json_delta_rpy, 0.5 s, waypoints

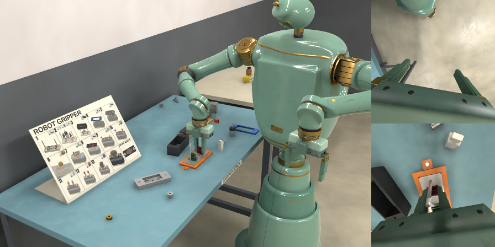R 373 -238 34, -1 0 -100, -27 96 0, 23. L 447 302 186, 1 0 -100, 0 100 0, 110. Base. Camera 1464 826 845, -63 -66 -41, -72 69 -2

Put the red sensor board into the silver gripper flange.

{"right": {"position": {"x": 0.4, "y": -0.1, "z": 3.6}, "grip": 0.11}, "left": {"position": {"x": 1.1, "y": -0.4, "z": -0.1}, "rotation": {"roll": 0.0, "pitch": 0.1, "yaw": 0.0}}}
